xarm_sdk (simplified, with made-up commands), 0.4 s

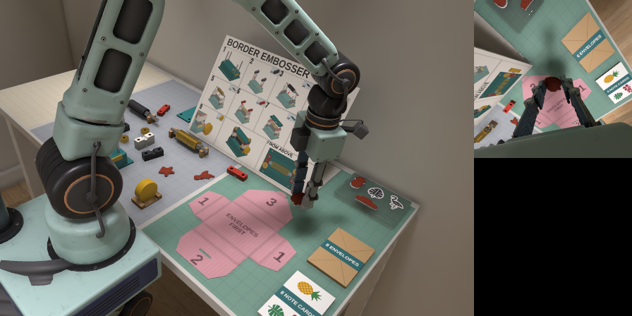R 416 -193 93, -1 1 -100, -49 -87 0, 37. Base. Camera -168 -470 641, 62 50 -60, 67 -74 8
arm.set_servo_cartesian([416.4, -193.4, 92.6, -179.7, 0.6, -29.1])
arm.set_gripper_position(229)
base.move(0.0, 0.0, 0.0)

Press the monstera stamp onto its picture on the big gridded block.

arm.set_servo_cartesian([490.0, -263.9, 92.0, -180.2, 0.4, -33.8])
arm.set_gripper_position(2)
base.move(-0.1, 0.2, 0.0)
